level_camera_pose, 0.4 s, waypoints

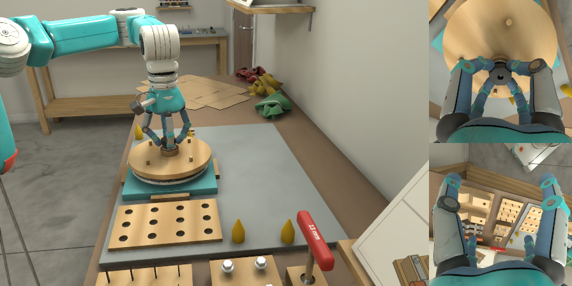R -269 105 202, 0 100 0, 40 0 92, 126, tips 0 -73 123, 72 0 123, 0 72 123, -72 0 123. L -111 326 670, 0 100 0, -96 0 -27, 28, tips 0 21 122, 21 0 122, 0 -21 122, -21 0 122. Base. Camera 425, -1 45 89, 100 2 0
R433526300500600500540500592126t500500500i500500500m500500500r500500500 L472581418500600500404500473028t500500500i500500500m500500500r500500500 B500500500

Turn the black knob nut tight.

L472581418500600501416500554014t500492496i487500494m500514494r514500494 B499500501
